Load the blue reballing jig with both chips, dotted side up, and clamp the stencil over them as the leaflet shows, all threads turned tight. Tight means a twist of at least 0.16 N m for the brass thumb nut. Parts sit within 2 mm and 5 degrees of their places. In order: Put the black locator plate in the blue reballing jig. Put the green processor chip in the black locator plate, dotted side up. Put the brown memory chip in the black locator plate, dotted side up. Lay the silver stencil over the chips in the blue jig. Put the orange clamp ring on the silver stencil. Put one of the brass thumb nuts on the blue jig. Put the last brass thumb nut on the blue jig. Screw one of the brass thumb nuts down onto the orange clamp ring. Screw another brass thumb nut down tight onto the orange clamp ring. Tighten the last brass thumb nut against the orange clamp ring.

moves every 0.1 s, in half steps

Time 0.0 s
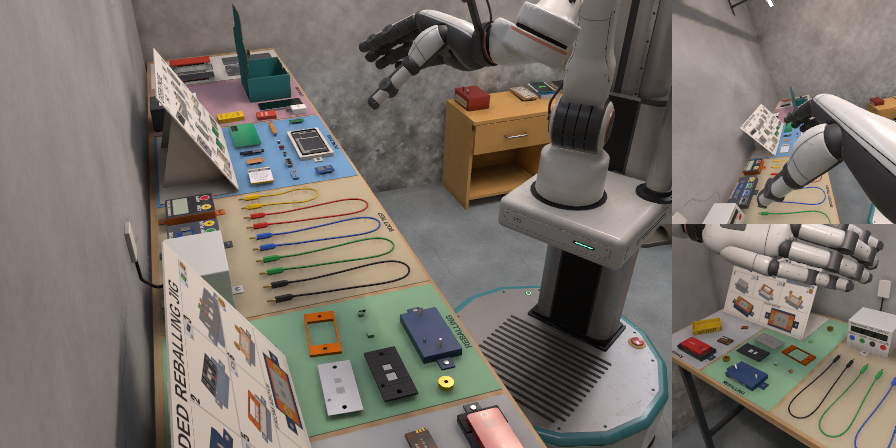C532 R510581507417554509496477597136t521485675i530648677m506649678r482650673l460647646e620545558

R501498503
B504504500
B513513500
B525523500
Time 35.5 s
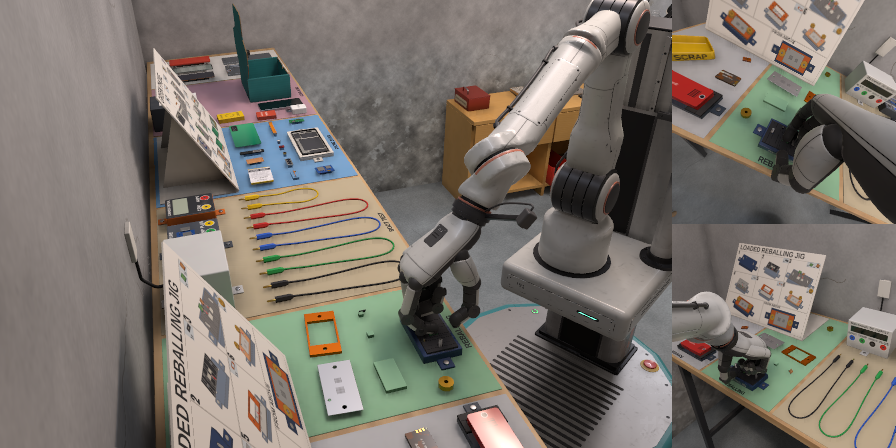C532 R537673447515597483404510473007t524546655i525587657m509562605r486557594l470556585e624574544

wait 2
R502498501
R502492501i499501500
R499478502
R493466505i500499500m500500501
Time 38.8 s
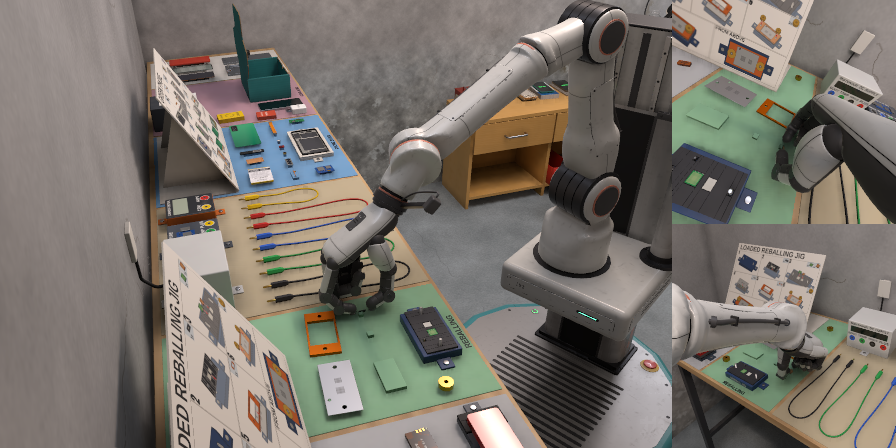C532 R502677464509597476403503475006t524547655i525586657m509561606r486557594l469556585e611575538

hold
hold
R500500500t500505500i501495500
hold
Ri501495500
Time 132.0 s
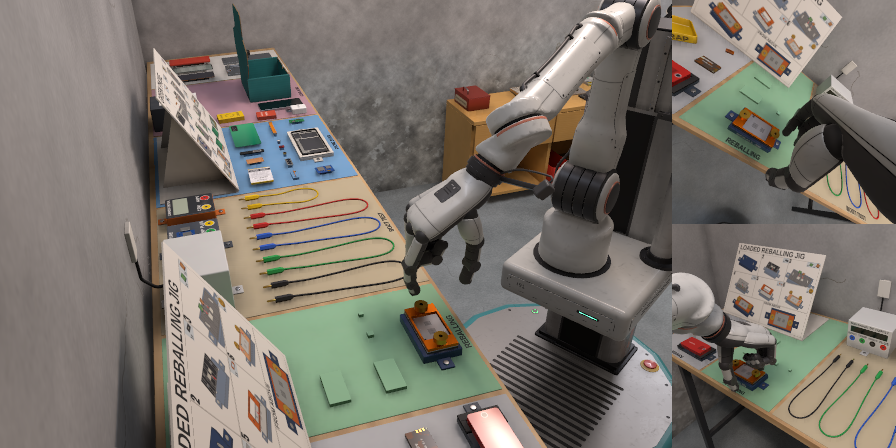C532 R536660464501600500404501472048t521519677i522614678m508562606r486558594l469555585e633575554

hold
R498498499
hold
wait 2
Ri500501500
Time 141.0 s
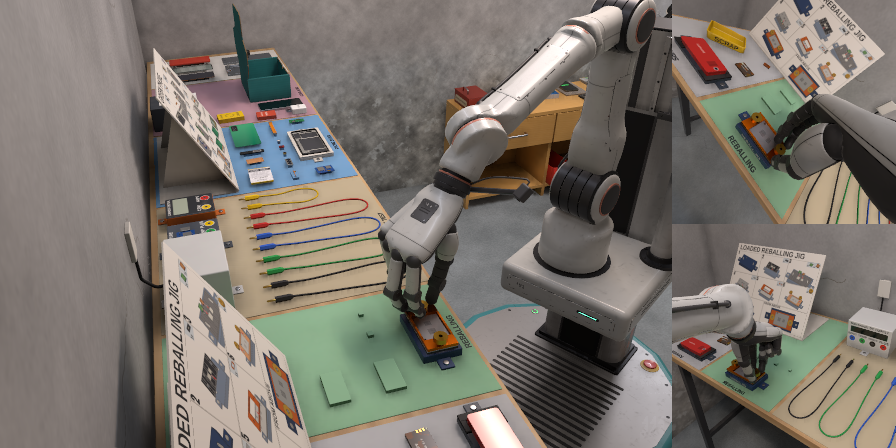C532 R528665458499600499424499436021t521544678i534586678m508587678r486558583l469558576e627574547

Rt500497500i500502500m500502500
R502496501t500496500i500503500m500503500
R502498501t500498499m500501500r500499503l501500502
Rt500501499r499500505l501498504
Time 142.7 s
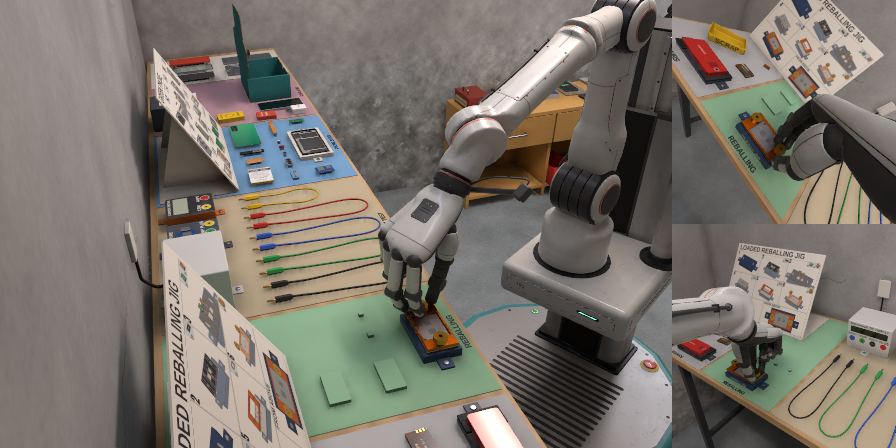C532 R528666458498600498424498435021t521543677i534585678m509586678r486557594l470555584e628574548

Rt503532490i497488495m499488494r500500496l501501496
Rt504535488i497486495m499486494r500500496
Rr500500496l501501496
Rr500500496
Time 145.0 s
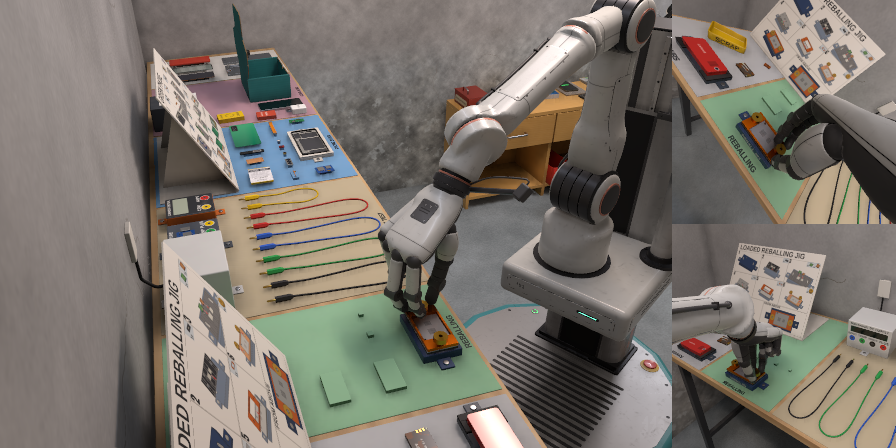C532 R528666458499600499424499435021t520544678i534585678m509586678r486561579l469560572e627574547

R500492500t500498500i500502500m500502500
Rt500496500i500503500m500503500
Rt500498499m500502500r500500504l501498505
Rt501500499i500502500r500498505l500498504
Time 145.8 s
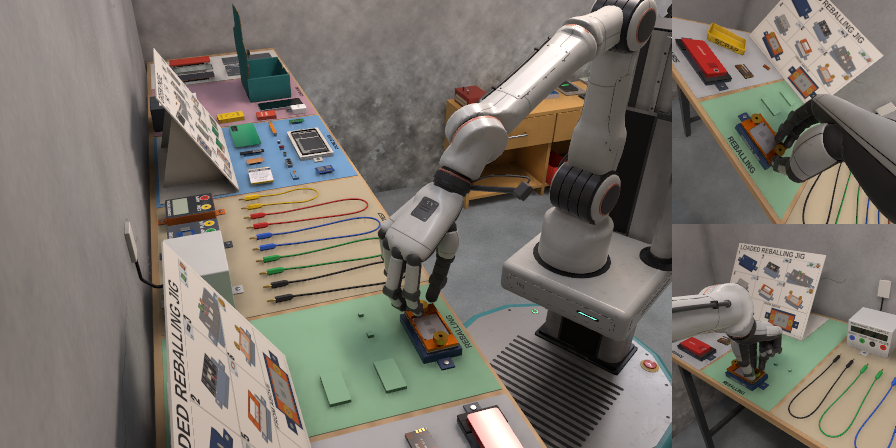C532 R528665458499600499424498435025t521543676i534589678m509589678r486558590l469558581e628574547

R501504503r500500503l501500502
R499504502
Rr500499502l500499502
hold
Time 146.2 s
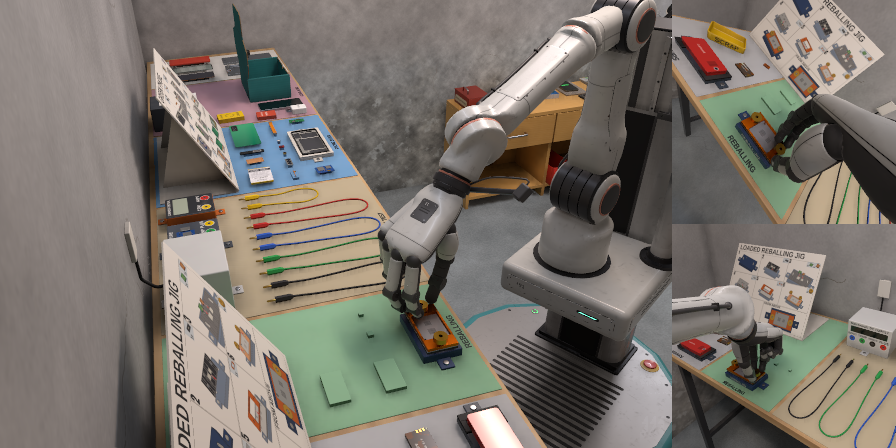C532 R528666458499600499424498435025t521543676i534589678m509589678r486557594l469557583e628574547

Rt500501500m500499500l501498502
Rt500504500i500496500m500495500
hold
Rt500504500i500496500m500495500
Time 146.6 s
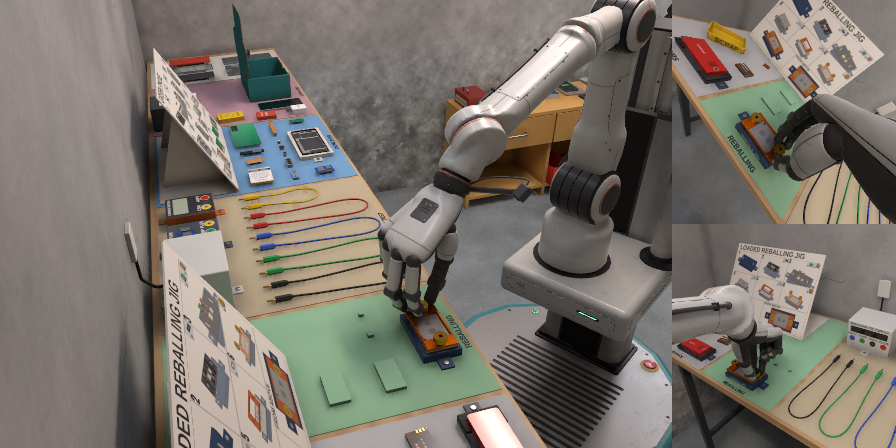C532 R528666458499600499424498435018t521546676i534586678m509586678r486557594l470555585e628574547

Rt500504500i500496500m500500499
Rt500504500i500501500
Rt501507498i499497499m500495498r500500499l500500499
R502500501t502516495i498492497m500490497r500500496l501500496
Ri498491497
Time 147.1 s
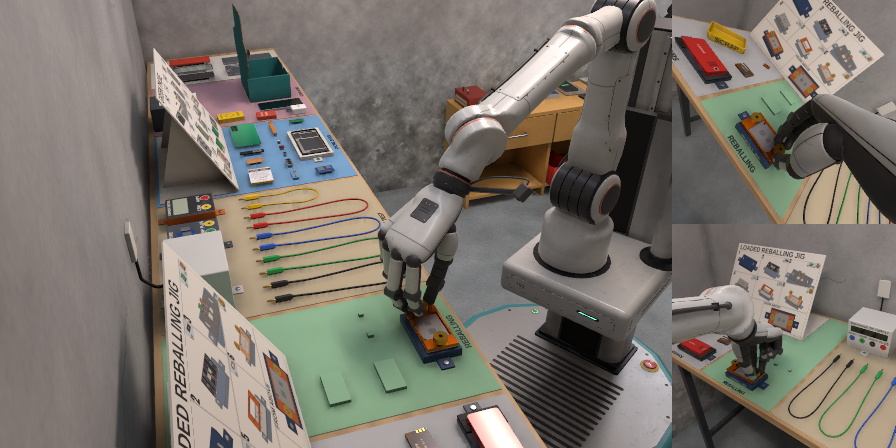C532 R528666458499600499424498435015t521549676i534585678m509585678r486557593l470555583e628574547

Rt502518494i498490497m499490496r500500496l501501496
Rt502520492i498489496m499488495r500500496l501501496
Rt502520493r500500496
Rr500501496l500501497
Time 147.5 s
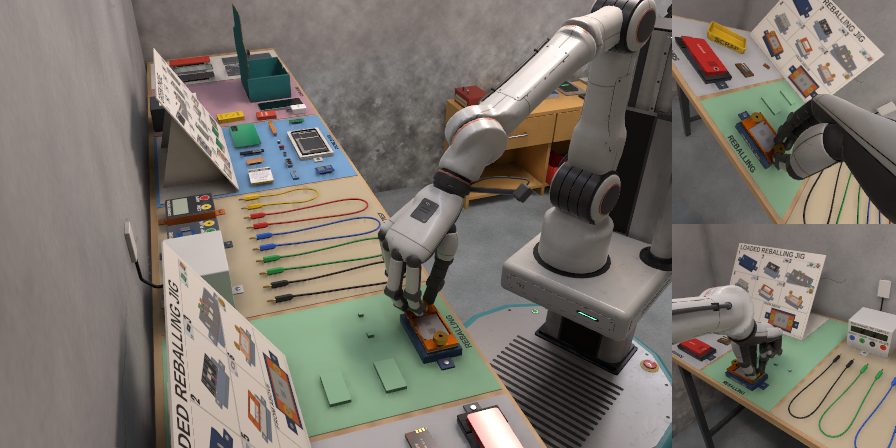C532 R528666458499600499424498435013t521549676i534584677m509584678r486556587l470556578e628574547

Rt503523492i498489496m499488495r500501496l500501497
Rt503526491i497487496m499487494r500501496l500501497
Rr499501496l500501497
R502500501500512500500
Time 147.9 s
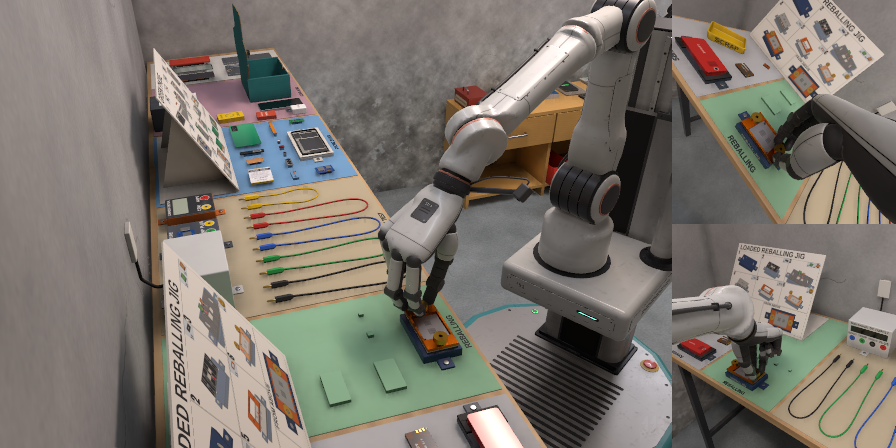C532 R528666458499600499424498435013t521550676i533584678m508583677r486558582l470558574e628574547

R500502500500526500500i498487495r499502498l500501498
R500502500500534500500
R500502500500534500500
R500502500500534500500r500502499l500501499
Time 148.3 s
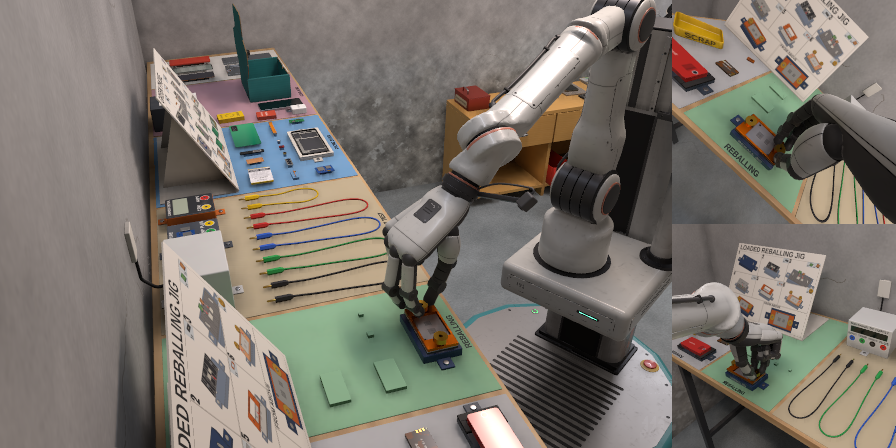C532 R528666458499600498411498454012t518550675i534583677m508583677r486559580l469559573e628574548

R499500502502534501500
R497500501502534501500
R497500501502534501500t508525491
R497500501502534501500
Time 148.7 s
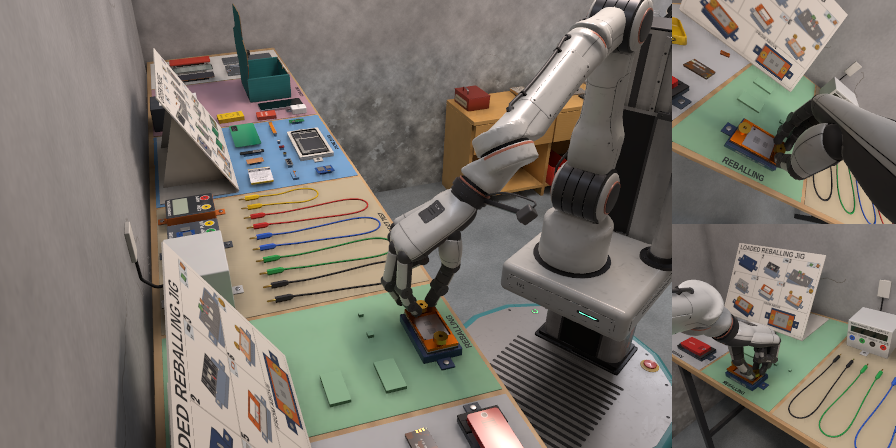C532 R528666458498600499403498477011t518550675i534583677m508583677r486561580l469560572e626574546

R497500501500534500500
R497498501500534500500
R497498501502534501500
R497498501502524501500
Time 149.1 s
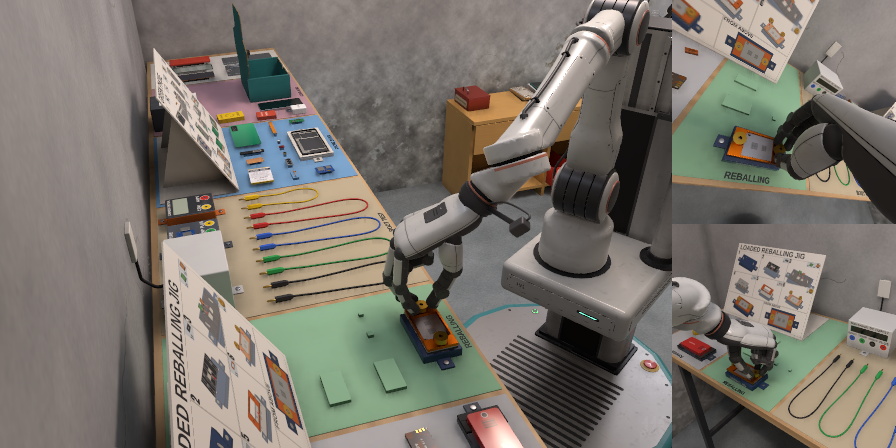C532 R528666457498600499400498503011t518550675i534583677m508583677r486561580l469560572e623574542

hold
Rt510526491
hold
R496500503500502500500
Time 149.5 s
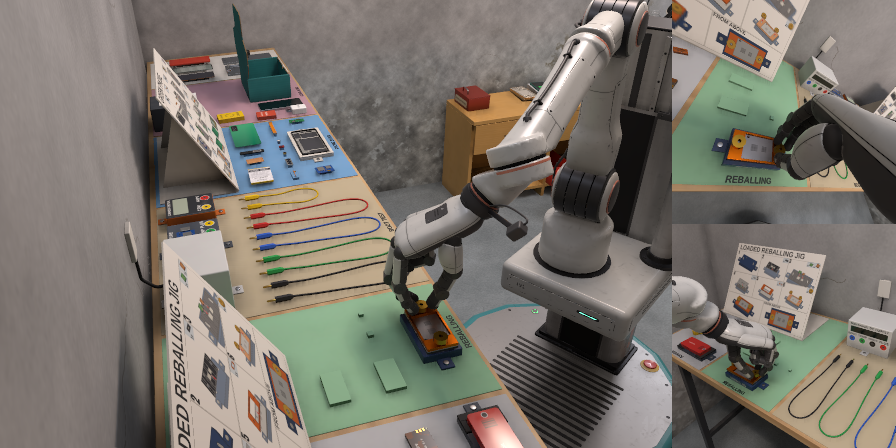C532 R528666457498600499400498507011t518550676i534583677m508583677r486561580l469560572e622574541

R496500503500512500500
R496498500500526500500
R496498500500534500500
R496498500500534500500
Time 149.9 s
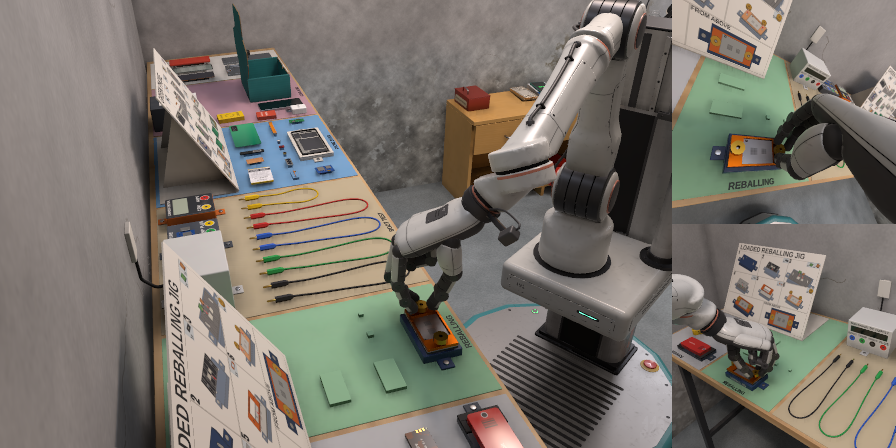C532 R528666457498600499403499522012t518550676i534582677m508582677r486561580l469560572e620574537

R496498500502534501500t511527490i497488495m500489495
R496498500502534501500
R495500502501536498500
R496500503501536498500
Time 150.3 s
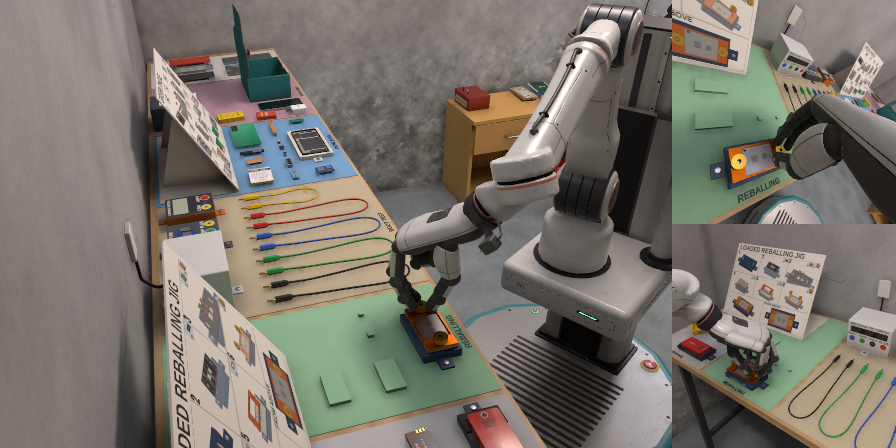C532 R528665457498600499411499546009t522550675i533579675m508583678r486561580l469560572e616576530

R496504503503534499500t506524491i498493498m500487494
R497510501503534499500t500515494i499497499m500490495l501500501
R499510502501524498500
Rt502517494i499497499m499488495
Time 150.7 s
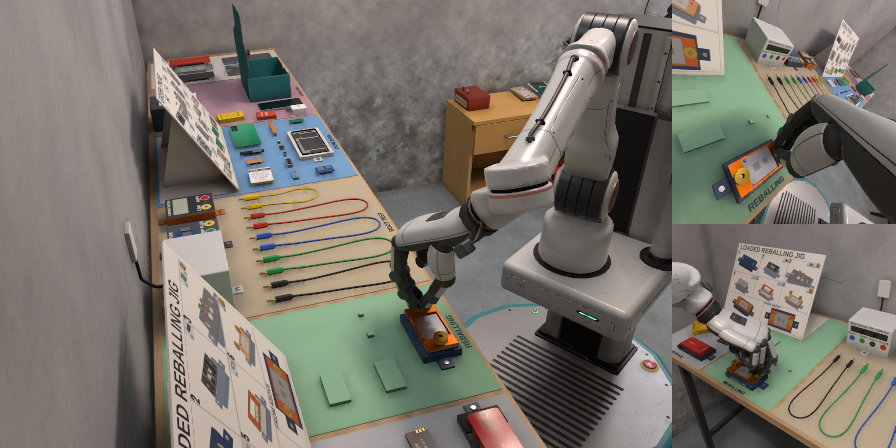C532 R527664457498600500424499565000t522558673i532576674m509583677r486561580l469560572e612577524

hold
hold
R500510504501512498500
R500510504501526498500
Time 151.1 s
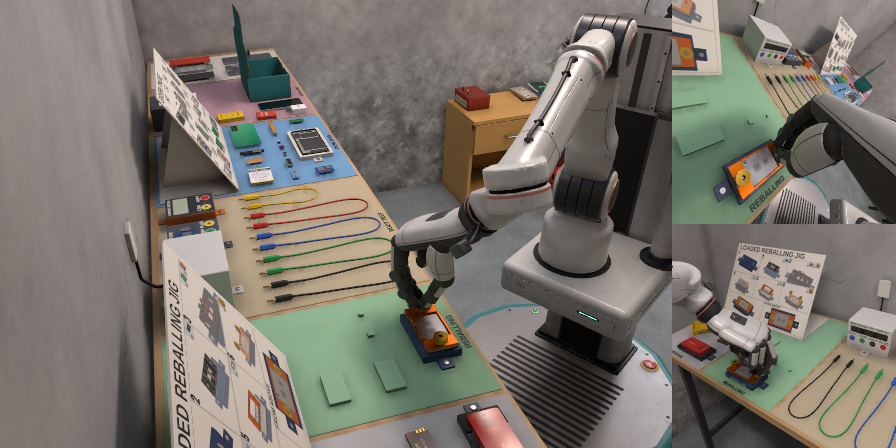C532 R527664457498600500426499568000t521558674i532575675m508583677r486561580l469560572e611578523

R498508504501532498500
R501508503501530498500t504517493i499497499m500488494
R501508503501518498500
hold
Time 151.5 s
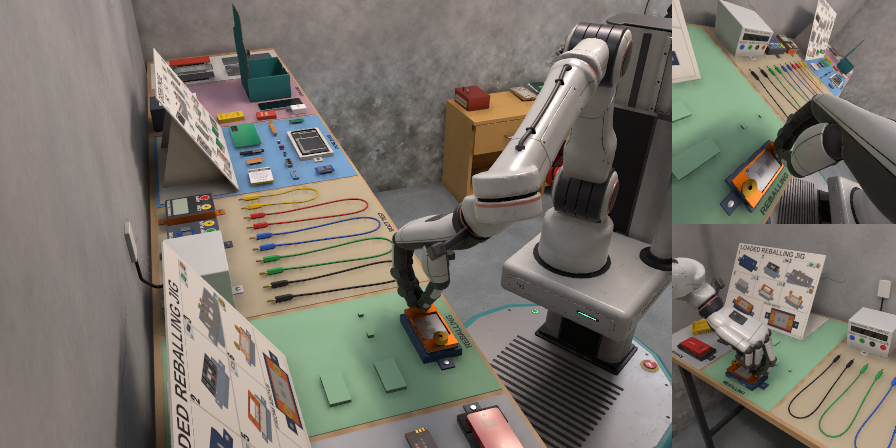C532 R527664457498600500441499581000t518558673i532575674m509583677r486561580l469560572e607580518

hold
R503506504t505516494
R503502504t505509497i500501500m500492496r500499502l501499502
R503500504t504496501i501509502m500500499r500496505l501498504
R501498503t503487503i502514503m500506500r500497511l501497510
Rt502485504m500507501r500498510l501497509
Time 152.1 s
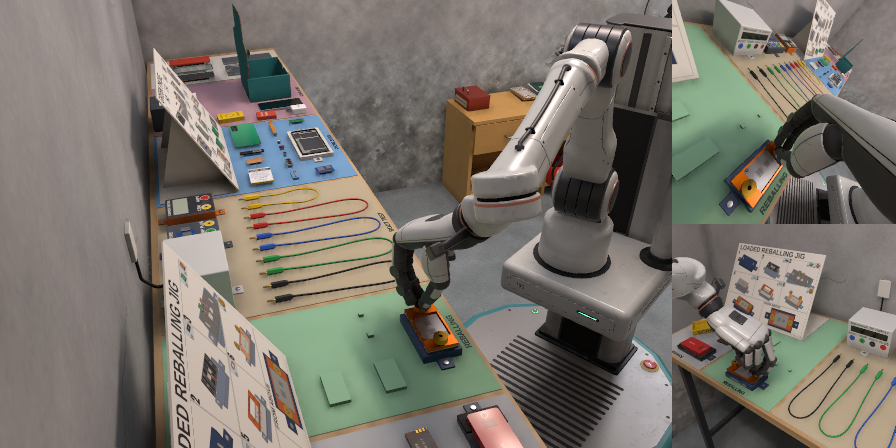C532 R527664457499600501441499581007t521556674i533583676m509584677r486557586l470557577e607580518

R499498502t501484503
Rt500492502i500502501m500502501r500500503l500500503
Rt500499500r500500502l500500502
Rt500502500
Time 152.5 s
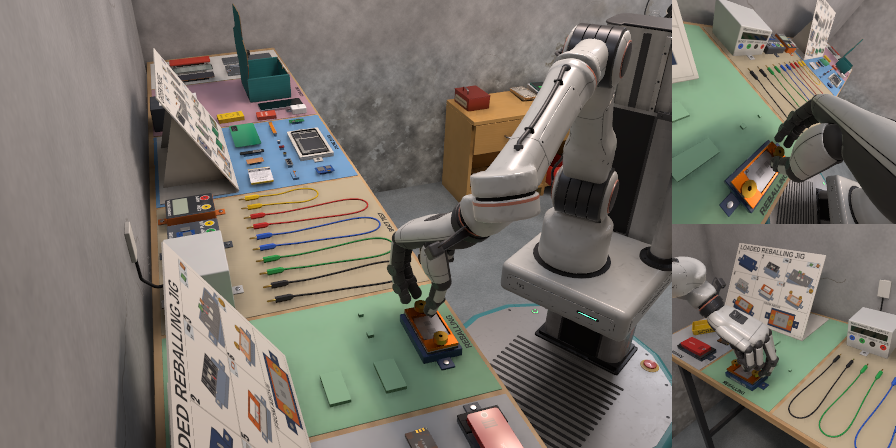C532 R527664457499600501441499581027t521541677i534589678m509590678r486557594l470556585e607580518

hold
R504500502500492500500
R504502500501478503500
R504500500501466503500
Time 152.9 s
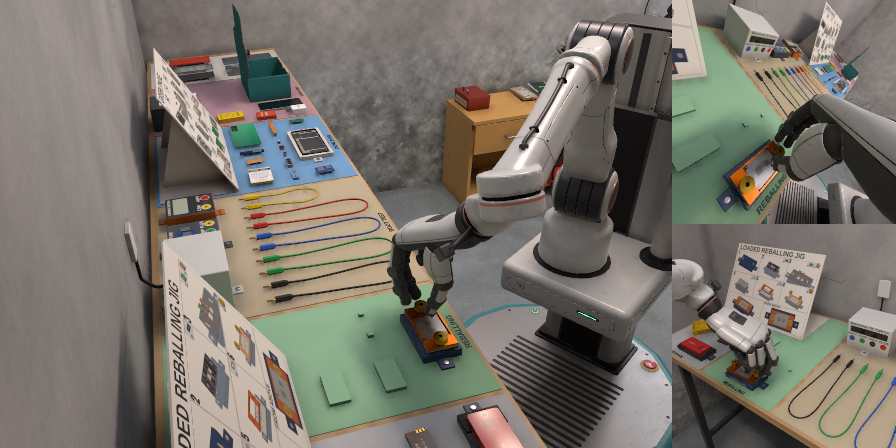C532 R527665457498600501432498574025t522543677i534589678m509590678r486557594l470556585e608579519

R504500502500462500500
R503498504500464500500
R503498504499464502500
R503498504497466501500
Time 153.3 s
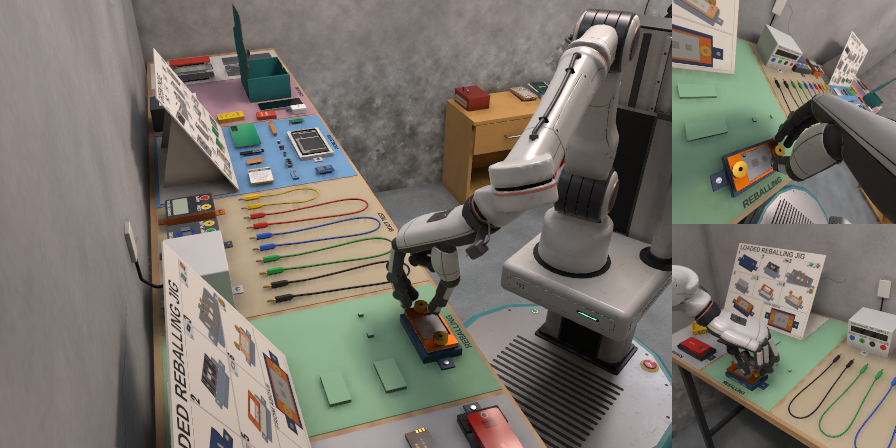C532 R528665457498600501415498552025t522543677i534589678m509590678r486557594l470556585e614577527

R503498504498466499500
R501498503500464500500
R501498503499464502500
R501498503499466502500
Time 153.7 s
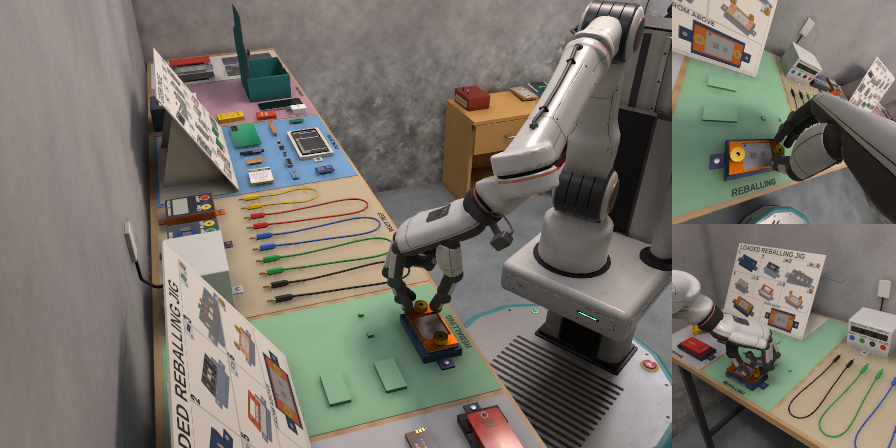C532 R528665457498600501404498527025t522543677i534589678m509590678r486557594l470556585e618575535

R501498503497466501500
R501498503497464501500
R503498504500464500500
R501500503500466500500
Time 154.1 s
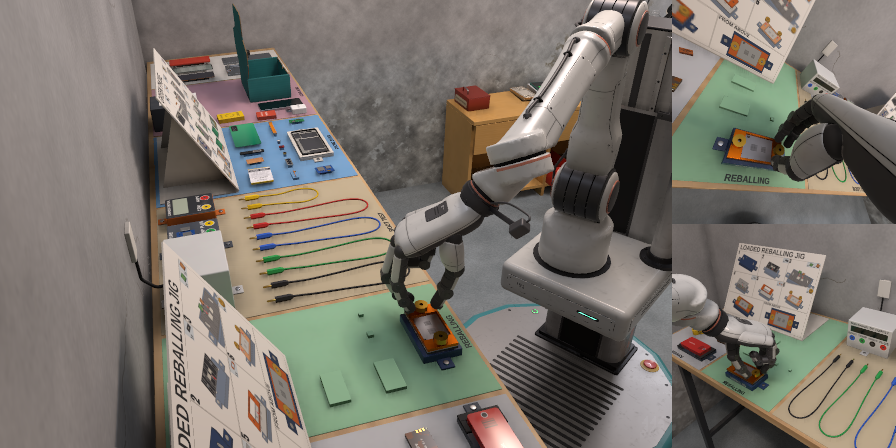C532 R528665457498600501400498500025t522543677i534589678m509590678r486557594l470556585e622574541

R501500503499466502500
R501498503497464501500
R501498503498464499500
R500498504498466499500
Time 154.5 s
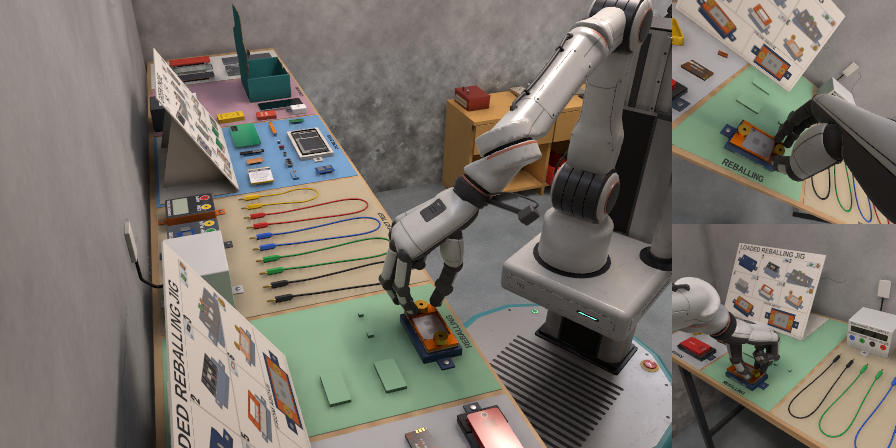C532 R529665457498600500404498473025t522543677i534589678m509590678r486557594l470556585e626574546

R501500503500466500500
R501500503500464500500
R501500503498464499500
R501500503498466499500
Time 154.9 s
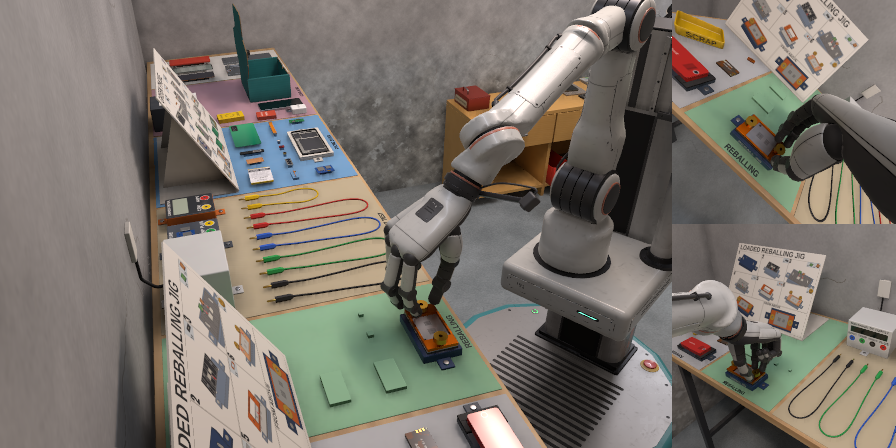C532 R529665458498600500415498448025t522543677i534589678m509590678r486557594l470556585e628574548

R501498503498466499500
R501500503498472499500
R499502502
R500504500
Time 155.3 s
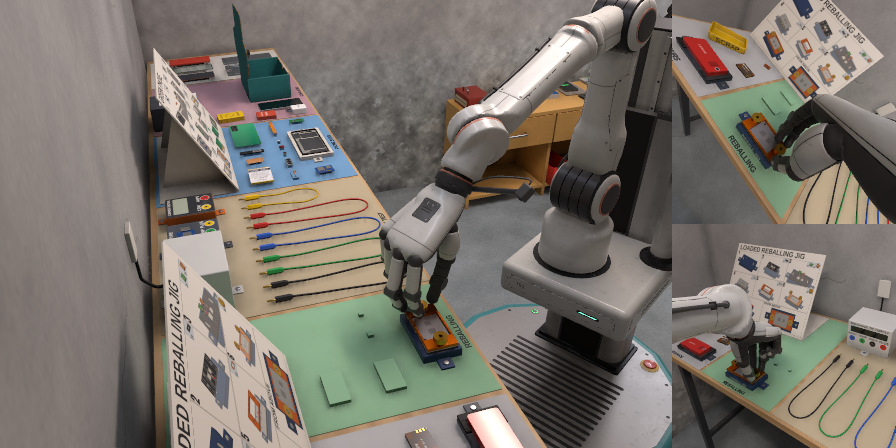C532 R529665458498600499424498435025t522543677i534589678m509590678r486557594l470556585e628574548

hold
hold
Rt500504500i500496500m500496500
Rt500506500i500494500m500494500
Rt500506500i500494500m500494500
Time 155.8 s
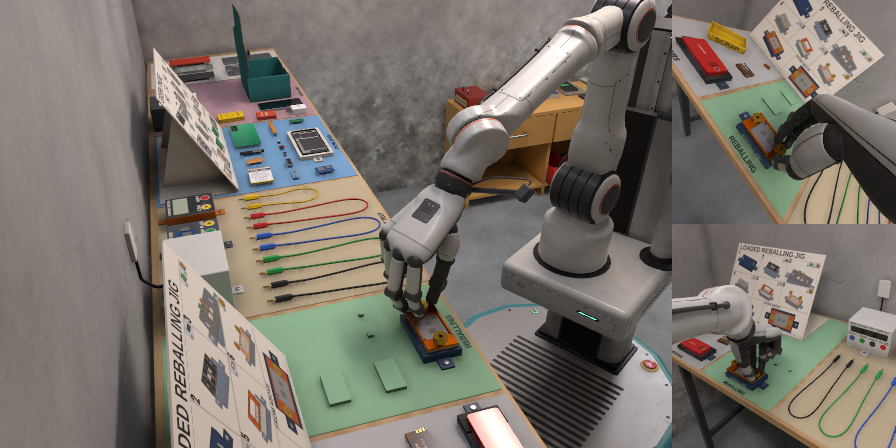C532 R529666458498600499424498435020t522546677i534586678m509587679r486557594l470556585e628574548

Rt500506499i500494499m500499499
Rt500502499i500498499m500497498
Rt501512496i499494498m500492496r500500498l500500498
Rt502521493i498490497m499487495r500500496l501500496
Rt502521493r500500496
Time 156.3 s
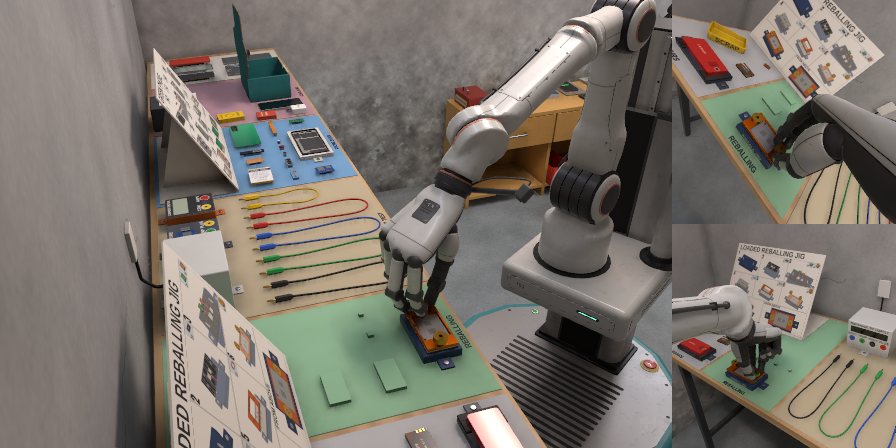C532 R529666458498600499424498435013t522550676i534583678m509586678r486557592l470556583e628574547

Rr500500496l501501496
Rr500500496l501501496
Rr500500496
Rr500501496l500501497
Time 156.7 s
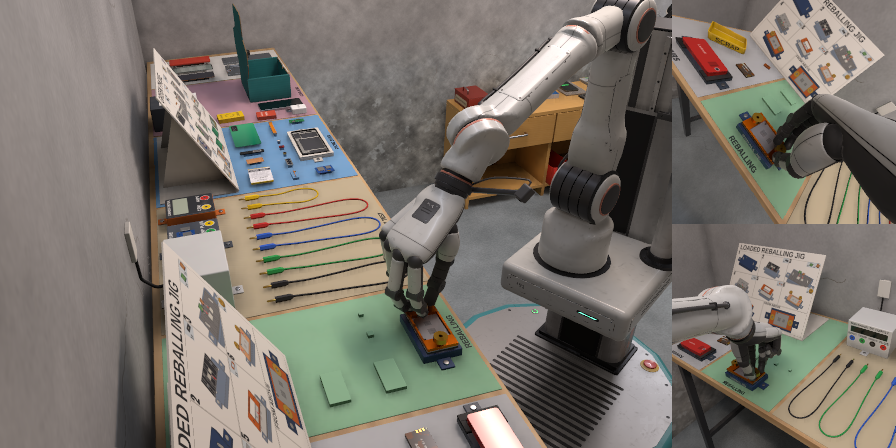C532 R529666458498600499424498435012t522550676i534582678m508586678r486557587l470557578e628574548

Ri498491496r500501496l500501497
hold
Rr499501496l500501497
R501500503500502500500
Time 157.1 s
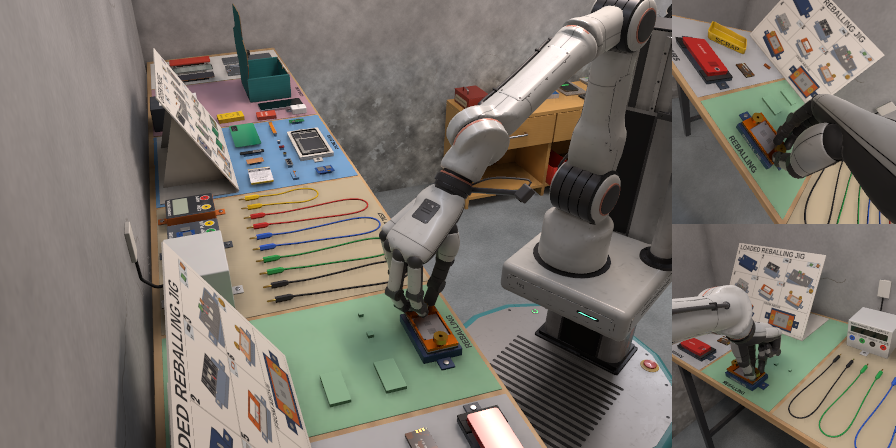C532 R529666458498600499424498435012t522550676i534582677m508586678r486558582l470558575e628574547

R501502503500514500500
R501502503500528500500r500502499l500501499
R500502500500534500500t502522493i497490497m500487495r500502499l500501499
R499502502500534500500t504525491i497489496m500485493r500502499
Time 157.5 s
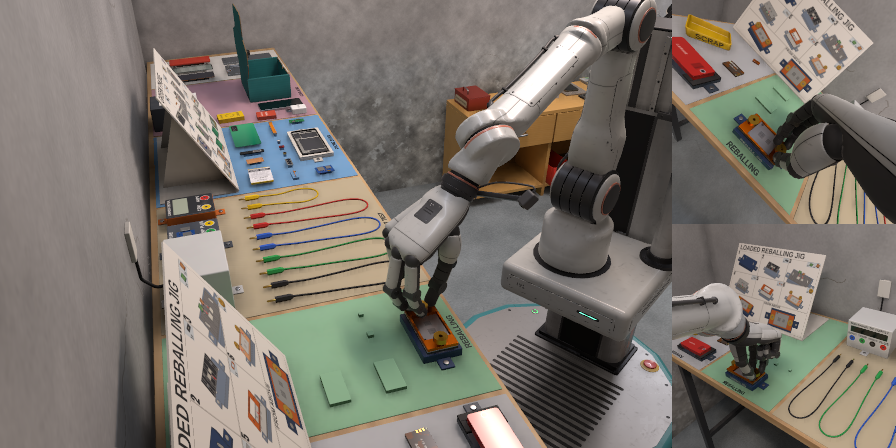C532 R529666457499600499414498449012t519551676i534581677m508586679r486559580l469559573e628574548

R499502502502534501500t505528490i497488496m500483493r499502499
R498502504502536501500t507528489m499483492
R498502504500536500500
R498502504500536500500t509528490m498482492
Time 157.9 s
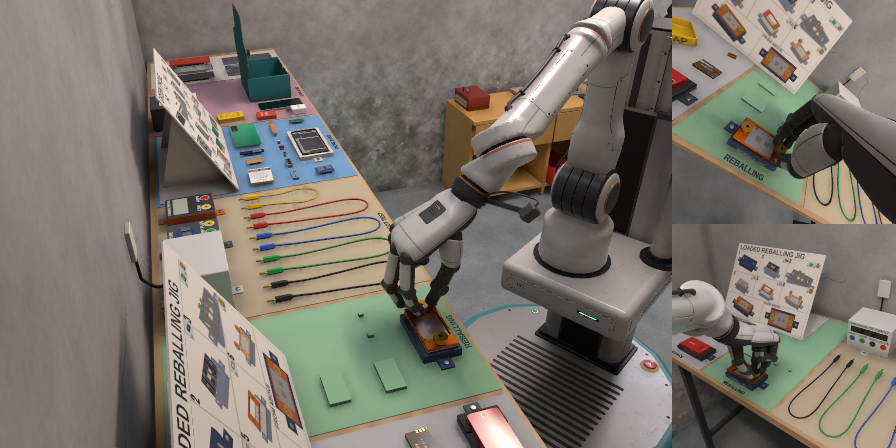C532 R529666457498600499404498472012t517551676i535581677m509587679r485561579l469560572e626574546

R498500504502536501500
R496500503502534501500
R496500503502534501500t511528490i496488495m500484493
R498500504502534501500
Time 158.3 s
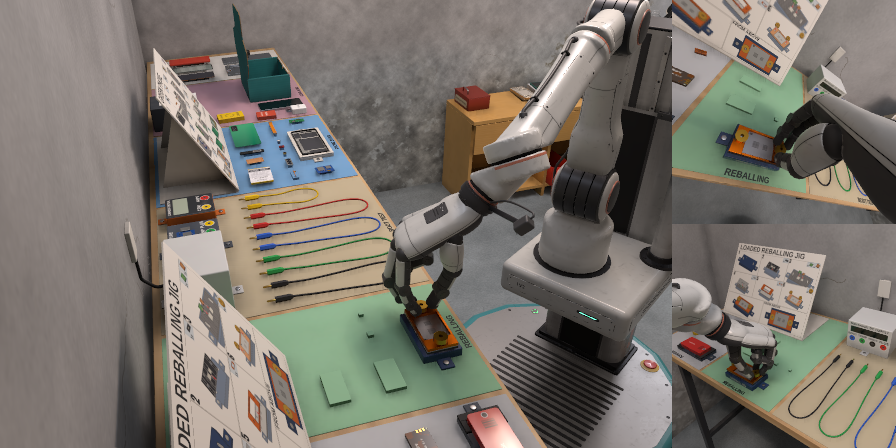C532 R529666457498600499400497497011t518551676i535581677m508585678r485561579l469560572e623574543

R498500504502522501500
hold
hold
R497500505501516498500
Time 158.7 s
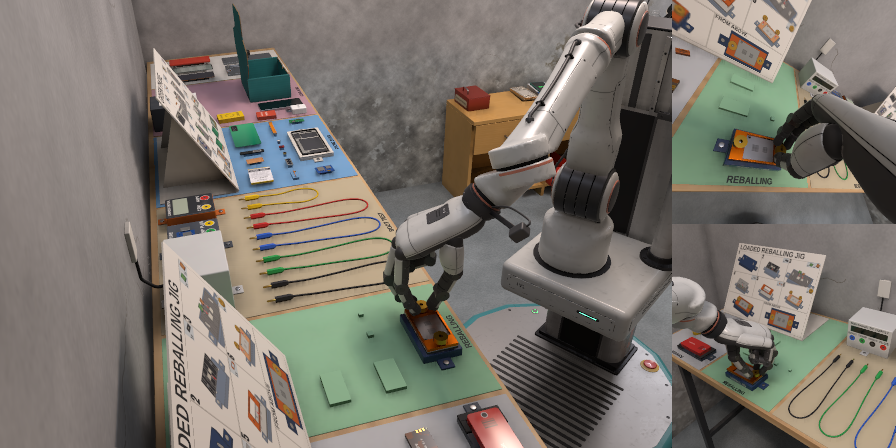C532 R528666457497600500400497506011t519550676i534580677m509586679r485561579l469560572e622574541

R497500505501530498500t511529489m499483492
R497500505500534500500
R500500504500534500500
R500500504500534500500
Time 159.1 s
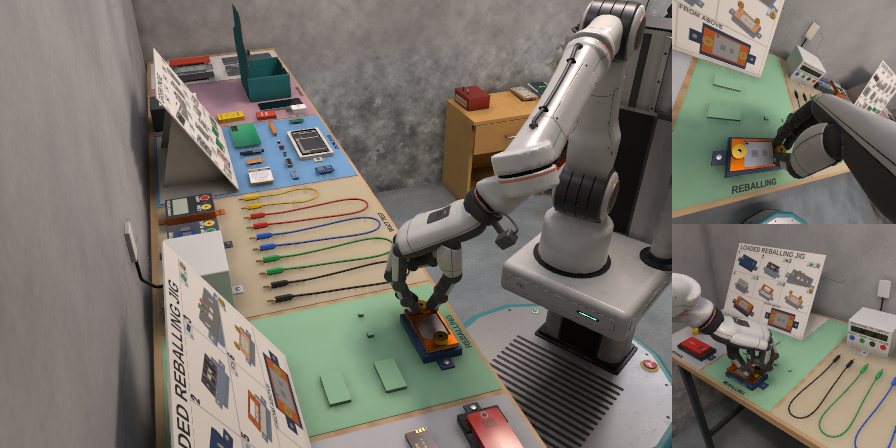C532 R528665457497600499404498528011t520551676i534580677m509586679r485561579l469560572e619575536

R497502505503532499500
R499504506503522499500
Rt497519492i499494498m499487494
Rt498520492
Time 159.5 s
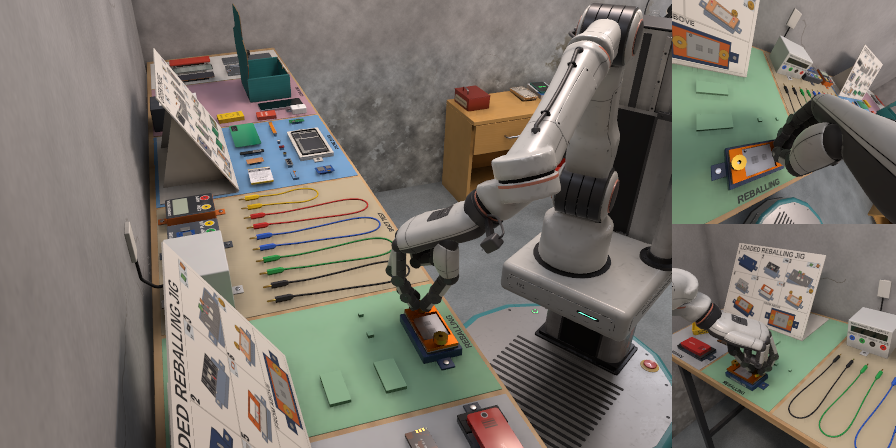C532 R528664456497600500409497542000t527558674i532575675m509583677r485561579l469560572e616575532

hold
R502510505501504498500
R502510505501514498500t498521492m500487494
R502510505501526498500
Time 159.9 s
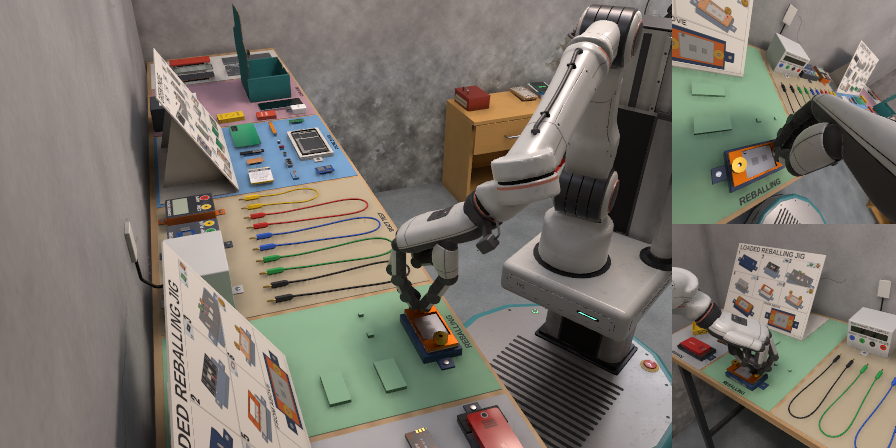C532 R528664456497600499413498549000t526558674i532575675m509584678r485561579l469560572e616576530

R502510505502532496500
R502510505504534497500
R503510504503534499500
R503510504501534498500
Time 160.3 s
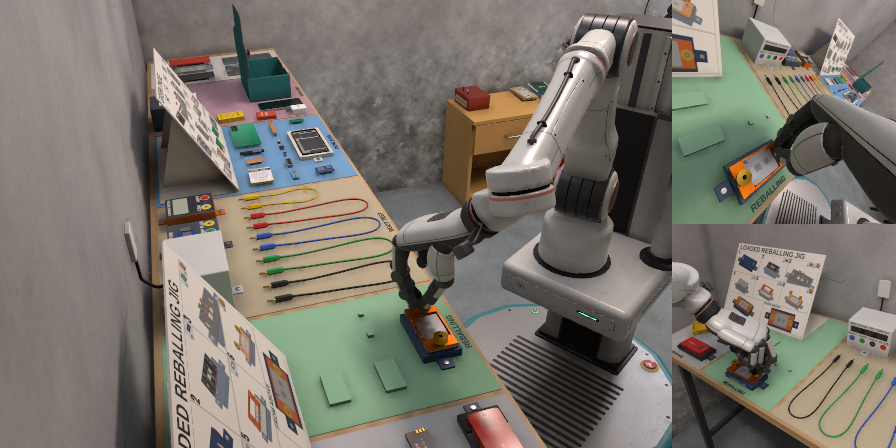C532 R527664456497600500427497568000t523559674i532574675m510584678r485561579l469560572e611578524

R502510505502534496500
R502510505502532496500
R504510505501522498500
R504510505
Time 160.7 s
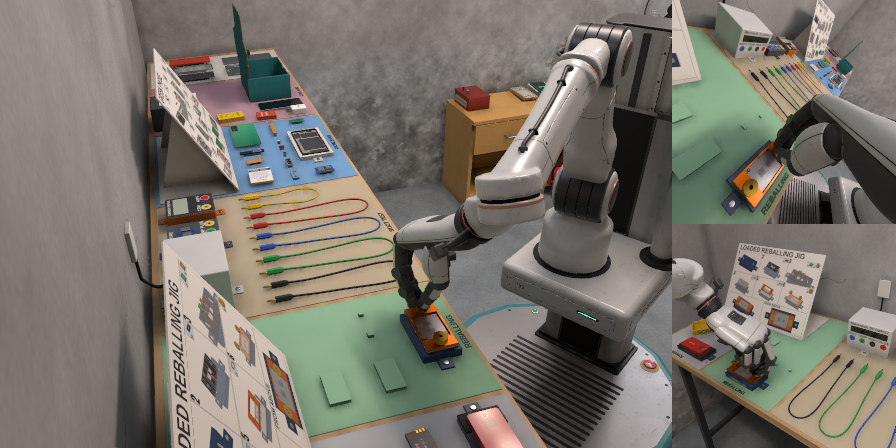C532 R527664456497600500441498580000t520559674i532573675m510585678r485561579l469560572e608580518

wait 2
R504506505t504516493i499498499m498487494r500500501l501499501
R504504505t502504498i500505501m499494497r501497504l500500503
R506502506t501490502i501513503m499502500r500499507l502496507
R504498505t501485503i502514503m500505500r500498508l501498506
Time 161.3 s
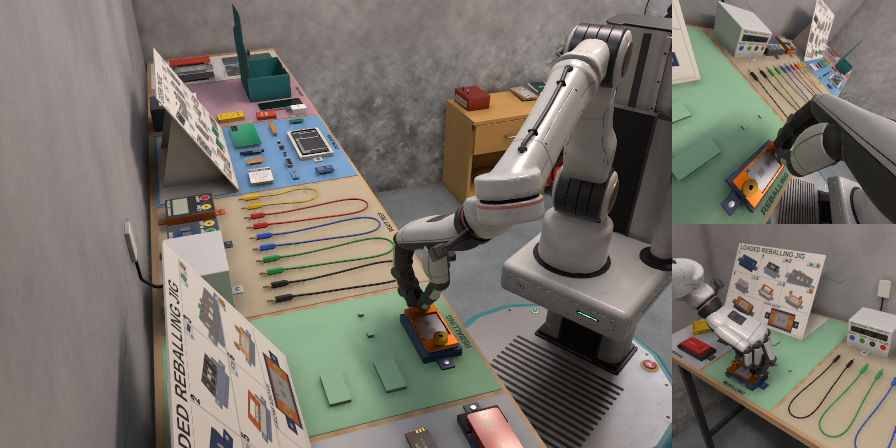C532 R527664457497600501441498581002t522558674i532579676m509584677r486559584l469558576e607580518

Rt500483503i501511502m500507501
Rt500485503m500504501r500500503l500500502
Rt500496500m500501500r500500503l500500502
Rt500501500r500500503l500500502
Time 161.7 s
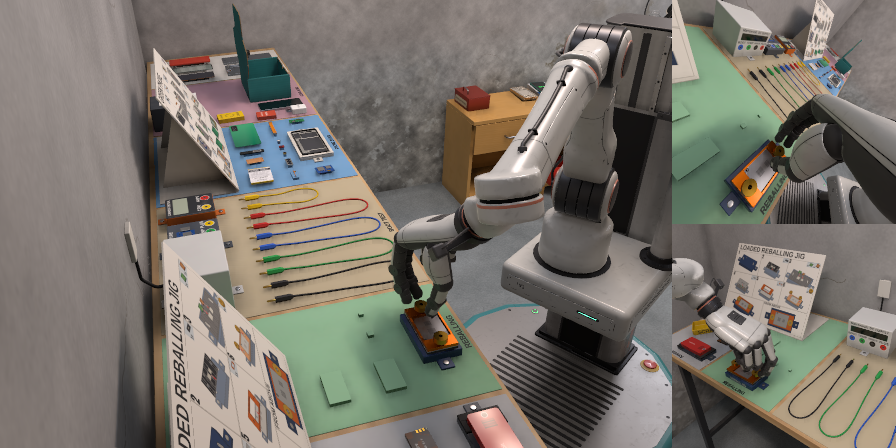C532 R527664457498600501441498581028t521540677i533589678m509590678r486558590l469557581e607580518

R501498503501498498500t500503499r500500503l500500502
R501500503499484497500t500502500r500499502l501500502
R501500503498472499500r500499502
R503498504498466499500l501499501
